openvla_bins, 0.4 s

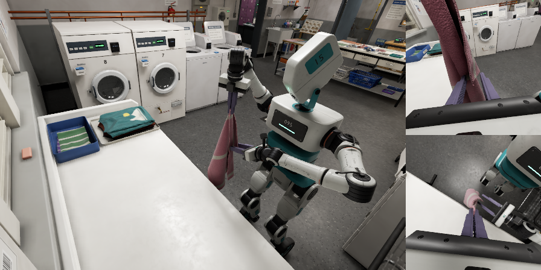R 133 -115 1000, 0 75 66, 86 34 -38, 3. L 179 64 1132, -51 -11 85, 84 -27 47, 41. Base. Camera 1731, 6 -82 -57

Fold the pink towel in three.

128 128 128 128 128 128 0 127 128 129 128 128 128 40 128 128 128
